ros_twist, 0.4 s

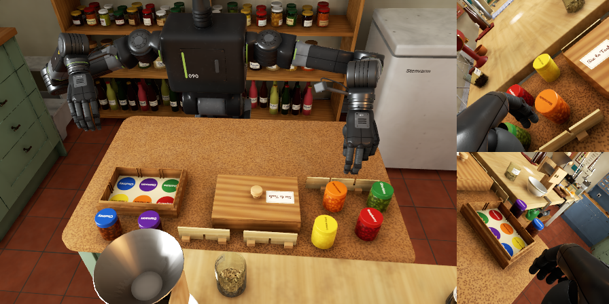R 420 -270 998, 13 5 -99, 92 38 14, 60, tips 14 9 124, 21 84 125, 4 84 125, -13 85 122, -28 87 109. L 505 445 960, 0 0 -100, -100 -1 0, 53, tips 15 -14 125, 23 -81 126, 7 -82 126, -10 -40 66, -21 -39 60. Base. Camera 1209 225 1590, -75 -10 -66, -11 99 -3

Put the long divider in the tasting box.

right_twist: {linear: {x: 0.000, y: 0.000, z: 0.000}, angular: {x: 0.00, y: 0.00, z: 0.00}}
right_gripper: {position: 0.060}
right_thumb: {thumb_x: 0.000, thumb_y: 0.000, thumb_z: 0.000}
right_index: {index_x: 0.000, index_y: 0.000, index_z: 0.000}
right_middle: {middle_x: 0.000, middle_y: 0.000, middle_z: 0.000}
right_ring: {ring_x: 0.000, ring_y: 0.000, ring_z: 0.000}
right_little: {little_x: 0.000, little_y: 0.000, little_z: 0.000}
left_twist: {linear: {x: 0.016, y: -0.003, z: -0.038}, angular: {x: 0.00, y: 0.00, z: 0.00}}
left_gripper: {position: 0.040}
left_thumb: {thumb_x: 0.001, thumb_y: -0.003, thumb_z: -0.001}
left_index: {index_x: 0.000, index_y: 0.011, index_z: 0.000}
left_middle: {middle_x: 0.000, middle_y: 0.012, middle_z: 0.000}
left_ring: {ring_x: 0.000, ring_y: 0.000, ring_z: 0.000}
left_little: {little_x: 0.000, little_y: 0.000, little_z: 0.000}
cmd_vel: {linear: {x: 0.000, y: 0.000}, angular: {z: 0.000}}
